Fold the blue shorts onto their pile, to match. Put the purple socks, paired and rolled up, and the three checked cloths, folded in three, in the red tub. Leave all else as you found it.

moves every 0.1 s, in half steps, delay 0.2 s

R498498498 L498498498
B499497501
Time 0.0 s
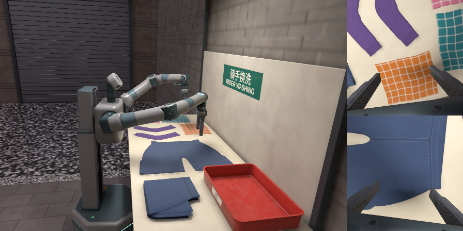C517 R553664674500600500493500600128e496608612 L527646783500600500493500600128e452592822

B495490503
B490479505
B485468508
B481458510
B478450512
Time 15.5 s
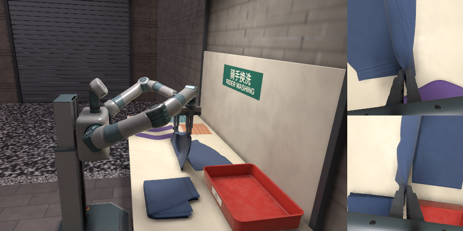C517 R535640600500600499598500519007e488589529 L518670694500600500402500481007e447589743

B530500500
B518500500
B507500500
hold
hold
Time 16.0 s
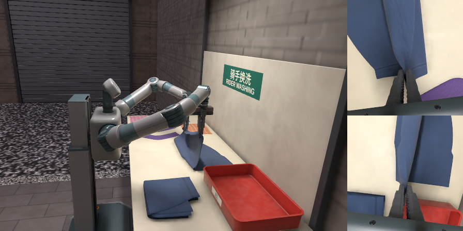C517 R546639602500600499598500519007e501589531 L528669696500600500402500481007e460589746

hold
hold
hold
hold
hold
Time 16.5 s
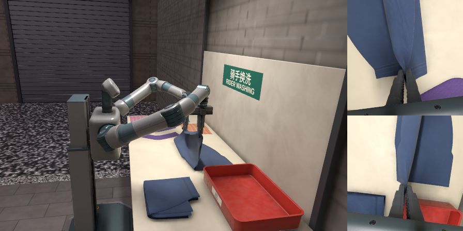C517 R545639602500600499598500519007e501589531 L528669696500600500402500481007e460589746

hold
hold
hold
hold
R512502502 L504500500
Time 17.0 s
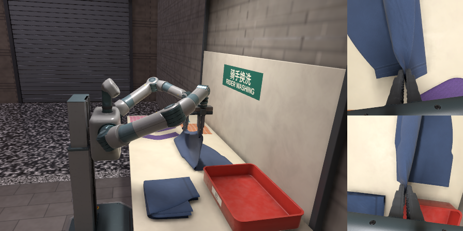C517 R545639602500600499598500519007e501589531 L528669696500600500402500481007e460589746

R530510506 L510504502
R554520511 L518510506
R572530515 L526514508
R582538519 L530518508
R584544519 L530520508
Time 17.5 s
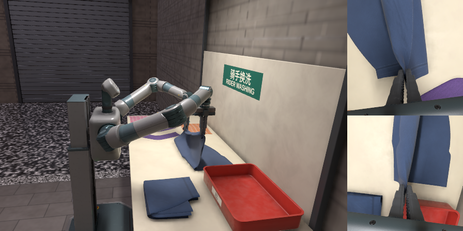C517 R552642603500600499598500519007e504591535 L531670697500600500402500481007e461590745

R580548517502500500500 L528520508
R576552515 L526522508
R572556513 L524524506500500500500
R568560511 L524524506
R564564511 L524526504
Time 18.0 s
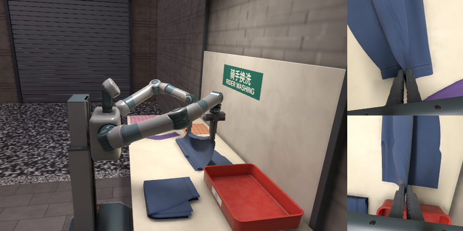C517 R568652607499600500598501519007e510599546 L537675698500600500402500481007e465594743

R560570511 L522528504
R558574511 L520530504
R556578509 L520532504
R552584509 L518534504
R548586510 L518534504
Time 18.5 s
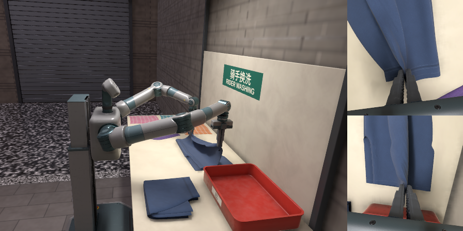C517 R581666609499600500598501519007e515608556 L541681699500600500402500481007e469598742

R540582508 L514534502
R532574506 L512530502e516520490
R524560504 L508522502e512514492
R516544502 L504516500e510512492
R508526500 Le508510494
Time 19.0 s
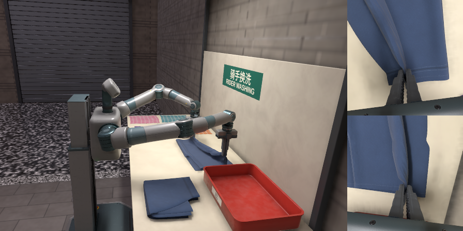C517 R590683611499600500598501519007e517618565 L545688700500600500402500481007e472602740

hold
L498500500
hold
hold
hold
hold
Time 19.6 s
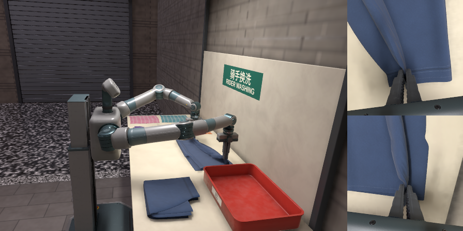C517 R591685611500600500598500519007e518621566 L545689700500600500402500481007e472603740

R496498496
hold
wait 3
R484486496 L494492500
R470472494 L488486498
R450450488e492460450 L478476496
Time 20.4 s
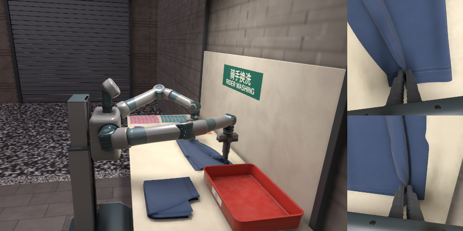C517 R590685611500600500598500519007e518620565 L545689700500600500402500481007e472603740

R436436485 L470468494
R424428483 L464464494
R418426483500500500500 L462464492
R416428483 L460466492
R414430483 L458466492
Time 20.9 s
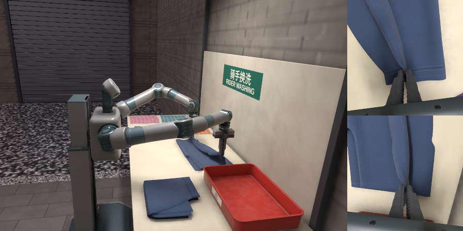C517 R579674608501600500598499519007e515611551 L540684699500600500402500481007e468599743

R412434483 L454466490
R410436483 L452466490
R410438481 L450466490e474474514
R408440481 L448468491e472474514
R408442481 L446468491e472474514
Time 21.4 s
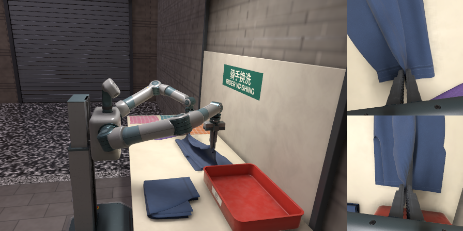C517 R564663605501600500598499519007e509602538 L533678697500600500402500481007e463594746

R402446481 L442468489e470478516
R394446479e466462452 L436466489e466478518
R384446477498500500500 L426466487e462476518
R380448477 L422466485e460476520
R384452477 L422468485e460476518
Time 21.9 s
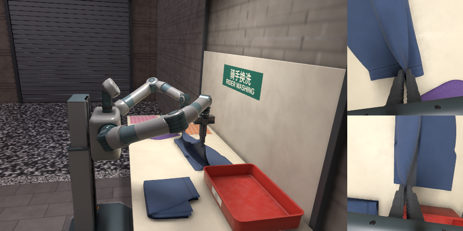C517 R543651601501600500598499519007e502594527 L520671695500600500402501481007e456588750

R406462481500500502500 L436474489e470482514
R436474487 L456482492e480490510
R492492498 L498494500e502502500
R544508510 L536504508e524512488
R578524517 L562514511e538520482
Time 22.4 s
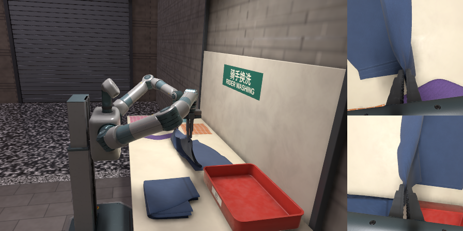C517 R527644598501600500598499519007e496589520 L509667693501600500402501481007e450585752

R592536519 L568520513e542522480
R588548517 L560526511e538524482
R582556515 L548530510e534524486
R574568513 L540534508e532528488
R572576513 L538538508e530528490
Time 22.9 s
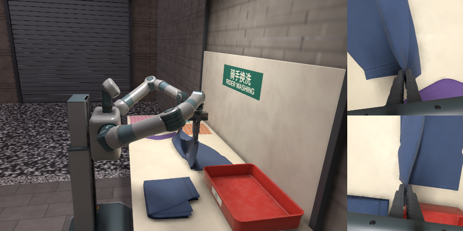C517 R542650601500600500598500519007e503594527 L520671695499600500402499481007e457589749

R570582513 L536540508e530530490
R572582513 L536540508e530530488
R572580513 L534540506e528530488
R572576513 L534538506e528530488
R572574513 L536538508e530530486
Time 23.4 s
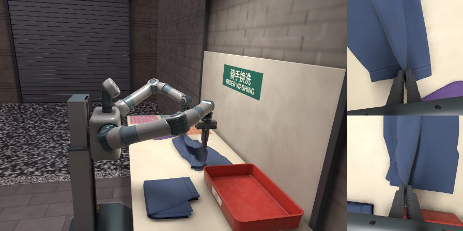C517 R558667604500600500598500519007e509603534 L529679697500600500402500481007e462594747

R572572513 L536536508e530532486
R572572513 L536536508e530532484
R572572513 L536534508e528530484
R566566513 L534532508e526528484
R558558509 L530528506
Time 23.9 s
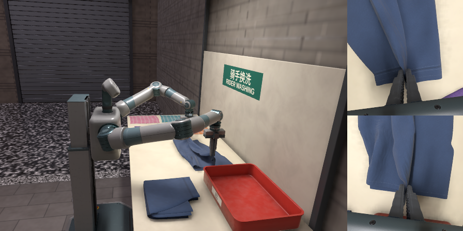C517 R573682607500600500598500519007e514613545 L536687698500600500402500481007e467599744

R546544508 L522522504
R534530506 L514514502
R518516502 L508506502
R508506502
hold
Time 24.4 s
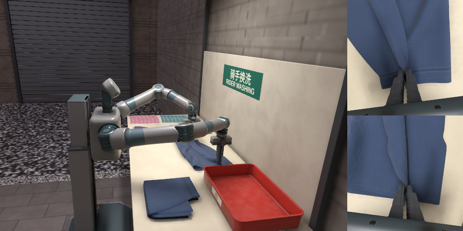C517 R582691609500600500598500519007e517620553 L541691699500600500402500481007e470602742

hold
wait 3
R500498498
R504498498
R508498498 L500500500
R512498500 L502500500
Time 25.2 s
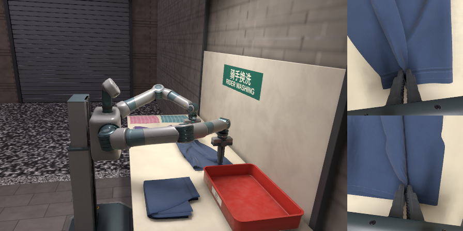C517 R583692609500600500598500519007e517620553 L541692699500600500402500481007e470603742

R516498500
R516498500 L502500500
R516498500 L502500502
R514498500500500500500 L502500502
hold
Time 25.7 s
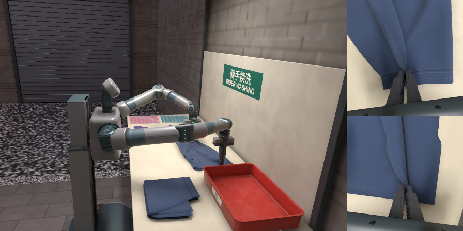C517 R585692609500600500598500519007e518621557 L542692699500600500402500481007e471603742

R506498498
R504498498
L498498500
hold
hold
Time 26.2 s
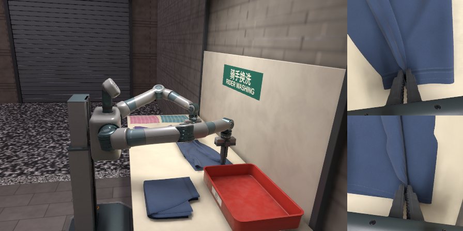C517 R588692609500600500598500519007e518622559 L542692699500600500402500481007e471603742

L498498500500500500500
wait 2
R500500500 L500498502
R504500500
R508502500 L502500502
R508502500
R508502500 L502500502
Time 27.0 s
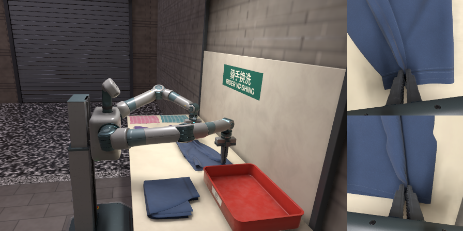C517 R588692609500600500598500519007e518622560 L543692700500600500402500481007e471604742

R508502500 L502500502
hold
hold
L498498500
hold
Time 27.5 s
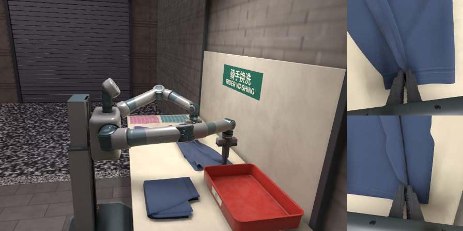C517 R590693609500600500598500519007e518623563 L543693700500600500402500481007e472604742

hold
R502502498500500498515 L500500500500500500515
R508504500500500498516 L504504500500502500516
R516504502500500494500 L514504502
R524502506502500492500 L526502504
R530500506502500488500 L534500506
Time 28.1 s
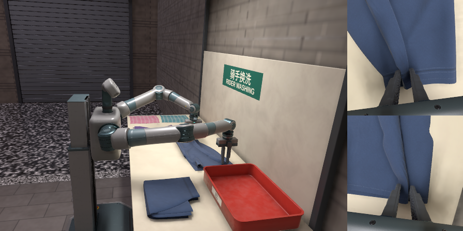C517 R591693609500600500598500519023e518624564 L544693700500600500402500481023e472605741

R534498506502500488500 L536500506
R536498506502500486500 L538500506
R538496508502500486500 L538498506
R538496508504500484500 L538498508
R538496508504500484500 L538498508
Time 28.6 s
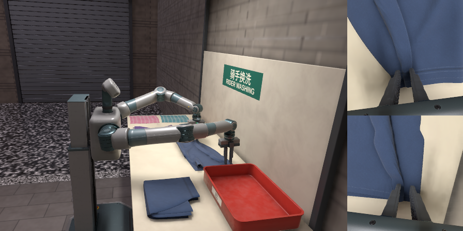C517 R599693611509600501598491519023e518625567 L552694701500600499402499482023e476608737

R538496506504500484500 L538498508
R538496508502500484500 L538498506
R536496508502500486500 L538500508
R534494508502500486503 L536498508502500498503
R528486506502500488500 L532488506
